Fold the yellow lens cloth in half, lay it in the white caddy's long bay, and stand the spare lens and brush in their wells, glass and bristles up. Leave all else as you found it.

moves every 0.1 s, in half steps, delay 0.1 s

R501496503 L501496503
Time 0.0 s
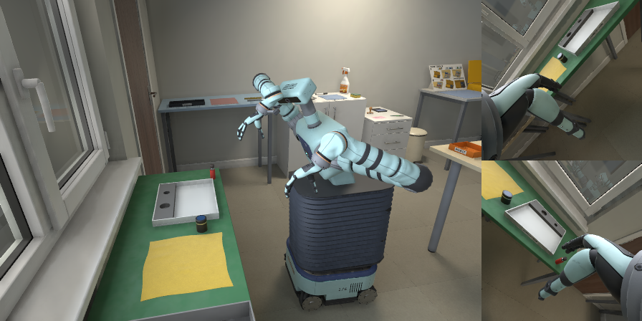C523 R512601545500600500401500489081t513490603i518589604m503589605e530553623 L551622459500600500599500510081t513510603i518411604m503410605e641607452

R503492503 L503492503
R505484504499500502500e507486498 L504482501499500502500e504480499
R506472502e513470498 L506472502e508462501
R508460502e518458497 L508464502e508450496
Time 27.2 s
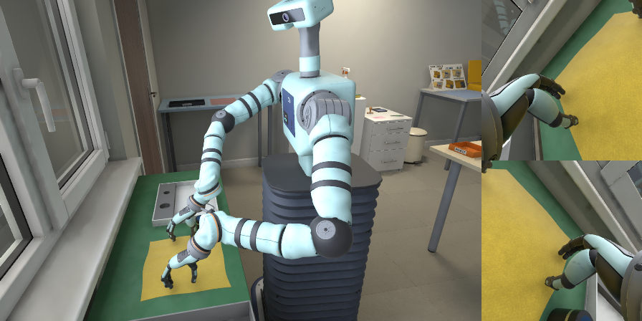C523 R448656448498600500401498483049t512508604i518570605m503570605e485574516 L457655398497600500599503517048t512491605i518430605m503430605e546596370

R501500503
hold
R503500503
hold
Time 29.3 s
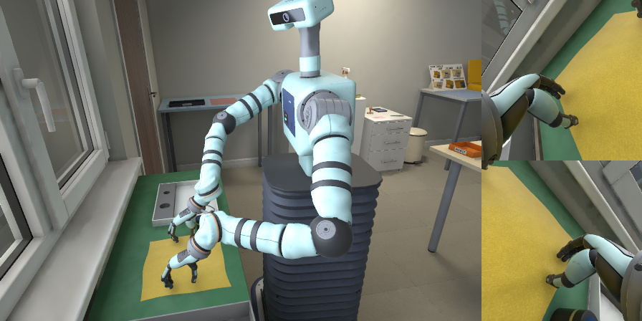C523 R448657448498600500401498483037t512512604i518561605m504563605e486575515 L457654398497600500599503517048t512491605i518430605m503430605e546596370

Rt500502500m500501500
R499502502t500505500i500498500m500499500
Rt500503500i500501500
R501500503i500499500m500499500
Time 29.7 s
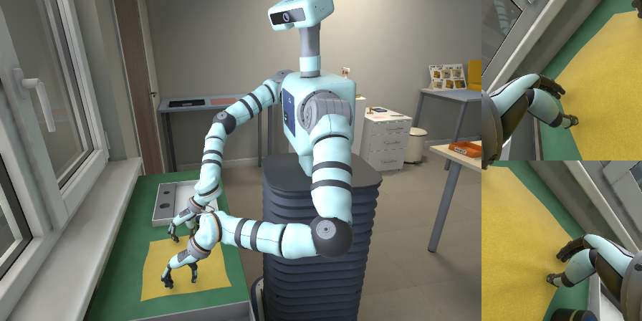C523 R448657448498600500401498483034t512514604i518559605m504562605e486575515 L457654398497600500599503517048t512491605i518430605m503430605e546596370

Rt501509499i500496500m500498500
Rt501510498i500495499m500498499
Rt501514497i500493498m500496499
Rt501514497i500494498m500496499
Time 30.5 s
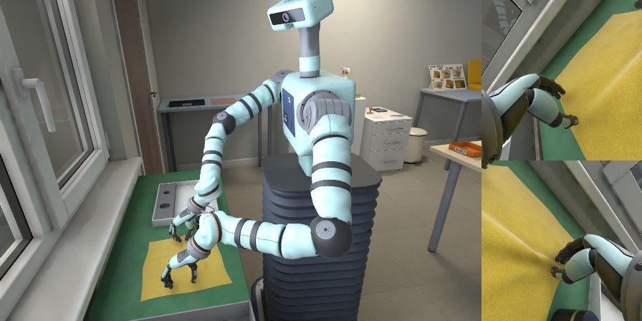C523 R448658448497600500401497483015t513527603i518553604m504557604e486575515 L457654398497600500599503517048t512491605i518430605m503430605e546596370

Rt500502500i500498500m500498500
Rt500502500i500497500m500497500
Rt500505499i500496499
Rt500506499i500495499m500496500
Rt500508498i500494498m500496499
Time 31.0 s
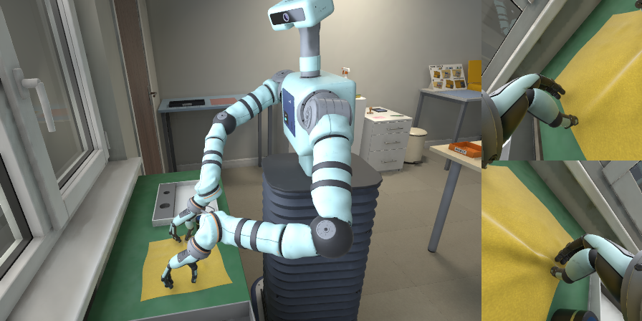C523 R448657448497600500401497483013t513528603i518551605m504555605e486575515 L457654398497600500599503517048t512491605i518430605m503430605e546596370

Rt500507498
Rt500505499i500497499m500495499
Rt500504499
R505502504
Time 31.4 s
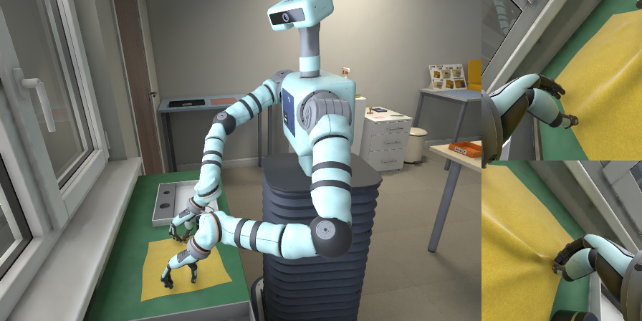C523 R448658448497600500401497483003t514534602i518546603m504553604e486575515 L457655398497600500599503517048t512491605i518430605m503430605e546596370

Ri499496499m500496499
Rt500505498
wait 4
L502502501
L504512501501500498500
L504514501
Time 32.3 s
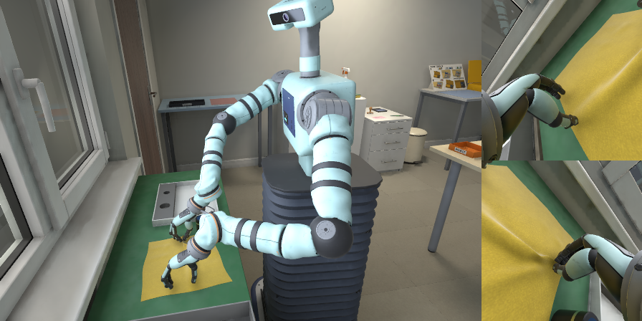C523 R448658448497600500401497483003t513534602i517546604m504553604e486575515 L457655398497600500599503517048t512491605i518430605m503430605e546596370

L502512501
L501508503
L503508503t501500500
hold
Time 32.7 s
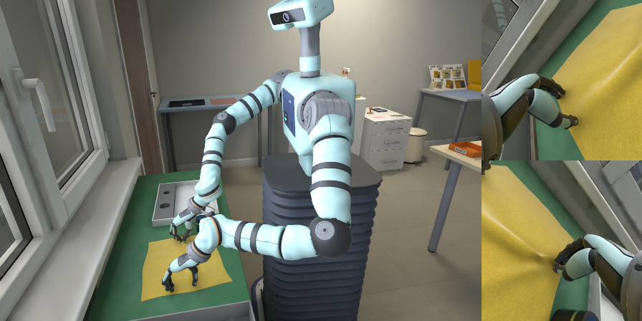C523 R448658449497600500401497483002t513535602i517547604m504551604e486575515 L457657398498600500599502517049t511491605i518430605m503430605e546597371

Ri500495499m500498500 L502504501t502501500
L502502501t502497500i500501500m500501500
Lt502492500i500504500m500503500
Rt501506499i500495498m500498500 Lt502486499i500508500m500504500
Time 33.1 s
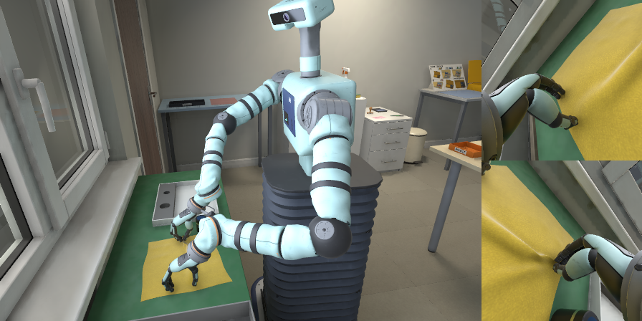C523 R448658449497600500401497484000t513535602i517546604m504549604e486575515 L457657398499600500599501517048t512491604i518430606m503430605e546597371

Lt502484498i500508499m500505499
Lt502484498i500507499m500505499
R502502501i500493498m500498499 Lt502485498i500506499m500506499
Rt501506498 Lt501487498i500506499m500505500
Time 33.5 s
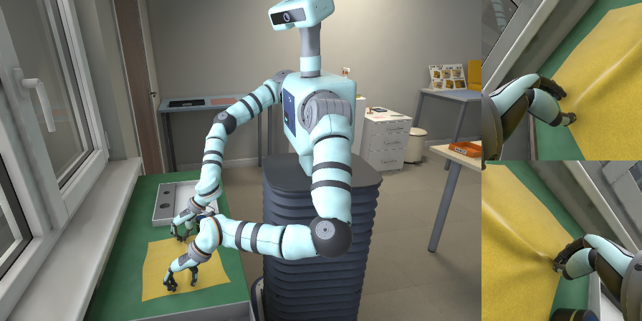C523 R448658449497600500401497484000t513535602i518547604m504549604e486575515 L457658398499600500599501517034t512483604i518438605m503435605e546597371

Lm500505500
Rm500497500 Lt501490498i500505499m500504500
Lm500504500
L502502501t500498500i500502500
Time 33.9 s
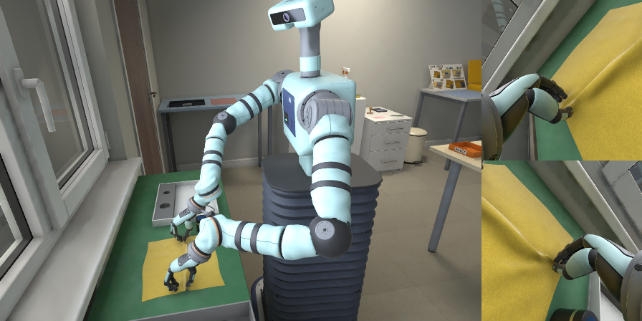C523 R448658449497600500401497484000t514535603i518546604m503548604e486575515 L457658398498600500599502517018t513472602i518444604m503440604e546597371

Rt500508497m500498499 Lt500502501i500500501
Ri499493497 Lt499504502i500499501
L504504501t499504502i500498501
hold
Lt499504501
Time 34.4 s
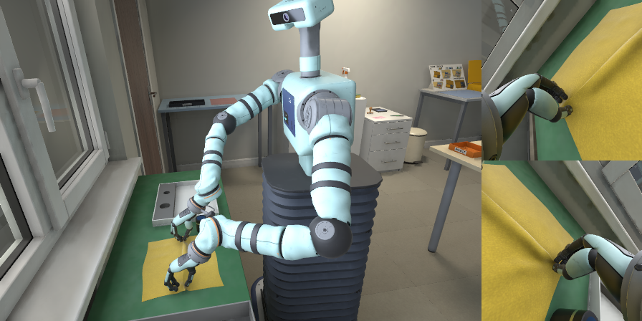C523 R448658449497600500401497484000t513535603i517546604m503547604e486575515 L457658398498600500599502517015t514471603i518445604m503442605e546597371

L502504501t499505501
Lt499507502m500501501
Lt499505502
Lt499500500i500501500
L504504501t500494498i500505499m500502499
Lt500493498i500507499m500503499
Lt500492498i500506499
Li500506498m500503499
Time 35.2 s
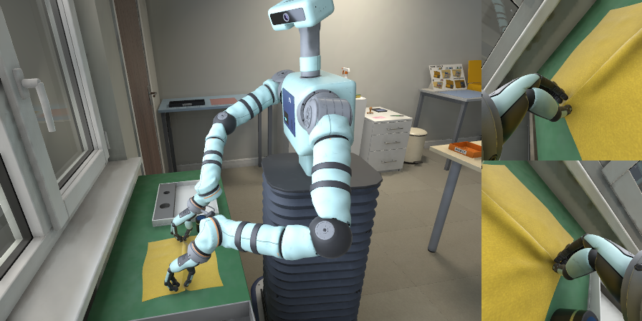C523 R448658449497600500401497483000t513535603i517546604m503547604e486575515 L457658398498600500599502517011t513468602i518447604m503443604e546597371

Lt500496499m500503500
Lt500497499i499507498
hold
L504504501t500497499m501502500
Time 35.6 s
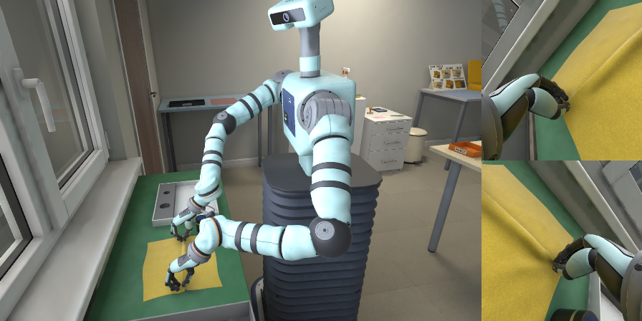C523 R448658449497600500401497483000t513535603i517546604m503547604e486575515 L457658398498600500599502517003t514463601i518450604m503446604e546598371

hold
Lt500496499
Li500505499m500502500
hold
hold
Lt500496498i500506498m500503499
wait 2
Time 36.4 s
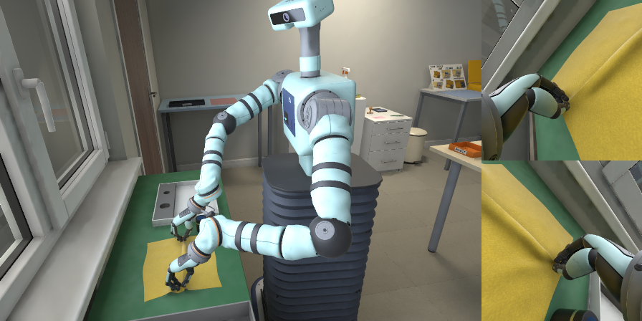C523 R448658449497600500401497483000t513535602i517546604m503547604e486575515 L457658398498600500599502517001t513462601i517450604m504447604e546598371

Lt500497499
hold
R503498499 L505500504
R503492499e499504504 L505494504
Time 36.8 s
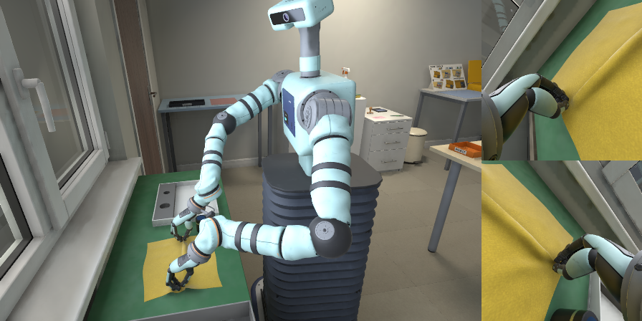C523 R448657448497600500401497483000t513535603i517546604m503547604e486575515 L457658398498600500599502517000t513460600i518452604m504450603e546598371

R503484499e496500507 L503484503t501498500
R502476501e494488504 L501476504
R504470501 L501470504
R504468501 L503468505t500508504i500497502m500499502
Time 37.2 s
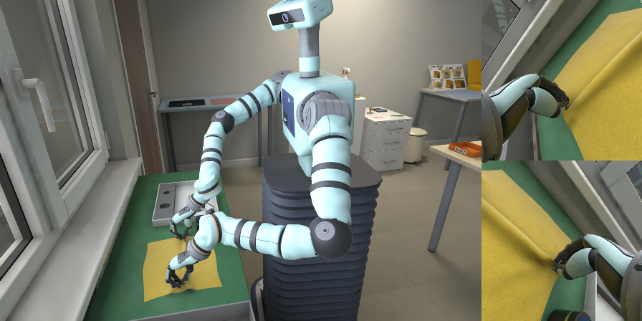C523 R448654448497600500401497483000t513535603i517546604m503547604e485574516 L457655399498600500599502517000t513460601i518453603m504450603e546597370

R502478501 L503478503t499505503i500499502m500502502
Lt500503503i500500502
Lt500498500i500504500m500504500
Lt500497500i500506500m500505500
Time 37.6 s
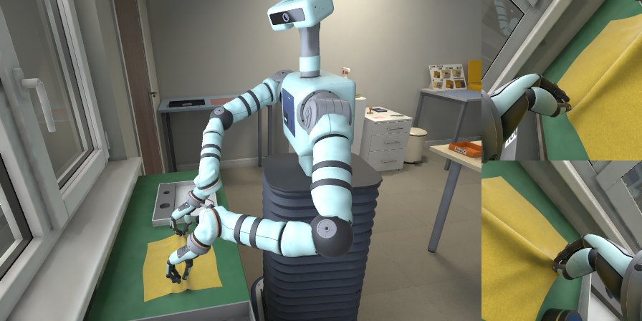C523 R448651448497600500401497483000t513535603i517546604m503547604e483571517 L457651399498600500599502517001t513465604i518452606m504452605e546595369

R501494503 L501494503t500498500i500506500m500505500
R501484503 L501482503i500505500m500505500
R501476503 L499472502499500502500t500496499i500504498m500501499
R502482501 L499480502t501490497i499507497m500502499
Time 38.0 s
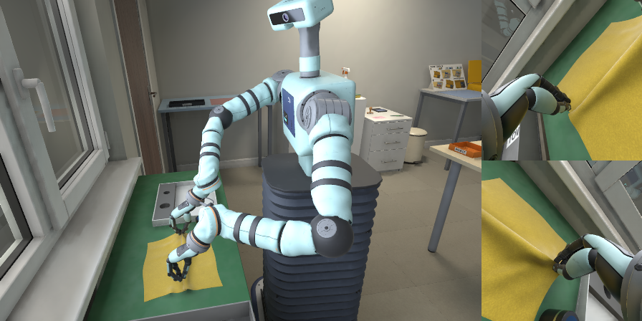C523 R448649448497600500401497483000t513535603i517546604m503547604e483570517 L457649399498600500599502517000t512465605i518456606m504456605e546595369

Lt501486495i499509496m500503498
L501496503t502485494i499510496m500504498
Lm500504498
hold
L502498507t502493497i499506498m500502499
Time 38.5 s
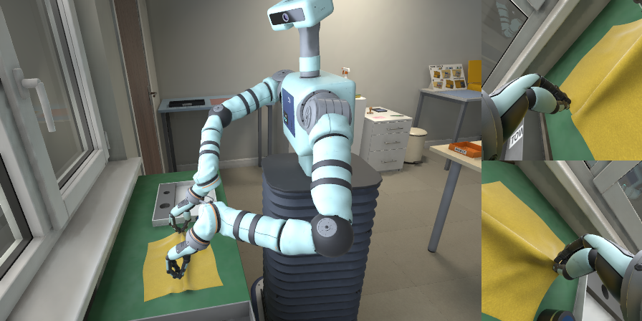C523 R448648448497600500401497483000t513535603i517546604m503547604e482569517 L456648399497600500599503517000t512461604i519457605m503457605e546594368

R501496503 L500500513t501500499i499502499m501500500
L498500514t501510501i500493500m500493501
R502494501 L499500516501500498500t501505501i499498500m500498501
R502492501 L499500516t501509501i500493500m500493501
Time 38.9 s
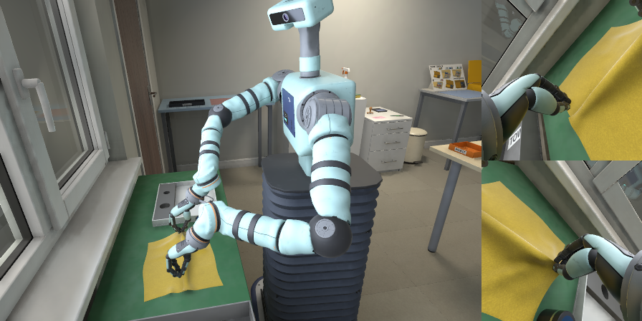C523 R448648448497600500401497483000t513535603i517546604m503547604e482569517 L456648401497600500599503517000t512464604i518456605m504456605e545595369

R502492501 L499500516t500503500i499498500m500499500
R502494501 L499500516t500508500i500493500m500493500
R502494501 L499500516t500501500i500499500m500499500
R502492501e500492494 L500502515499500497500t500506500i500494500m500494500
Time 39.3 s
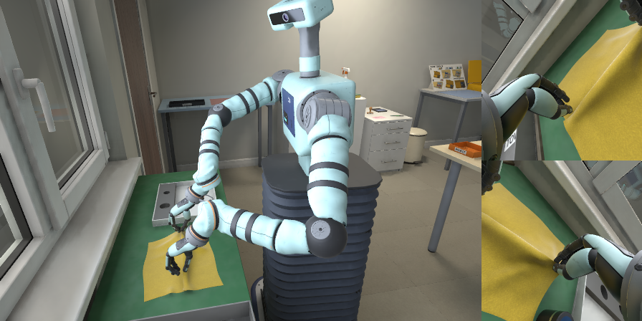C523 R448647447497600500401497483000t513535603i517546604m503547604e482568517 L455649405498600500599502517010t512472605i518450605m503449606e543598372

R504492501 L500502515t500501500i500499500m500499500
R504492501 L499502516t500507500i500493500m500493500
L499502516t500501500i500499500m500499500
R501494503 L500510515t500506500i500494500m500494500
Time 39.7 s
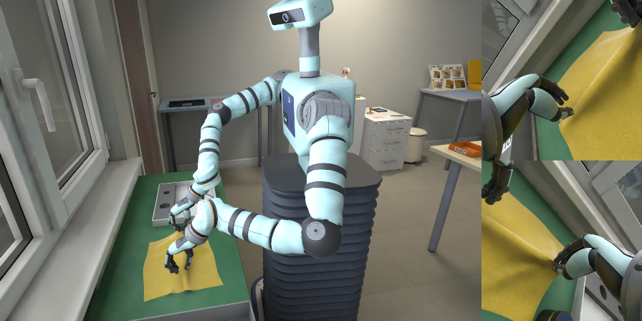C523 R448646447497600500401497483000t513535603i517546604m503547604e482566516 L455650407500600500599500517016t512475605i518446606m503446606e542599373

R501494503 L498520512500500500500t500508500i500492500m500492500
R502494501 L500524506
L503524503
L504514501
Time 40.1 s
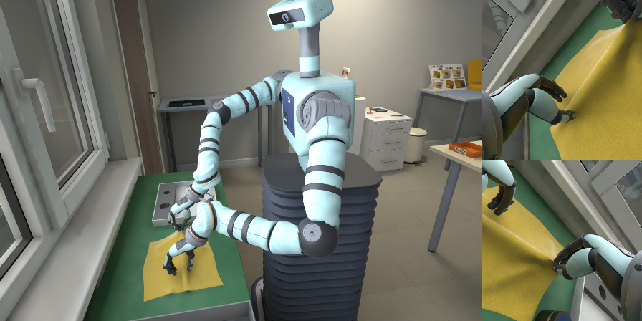C523 R448645447497600500401497483000t513535603i517546604m503547604e482566516 L454656409500600500599500517033t512483605i518438606m503437606e542602376

hold
L501496503
Lt500498500i500503500m500503500
Lt501494499m500502499
L502498501t500497500m500503500
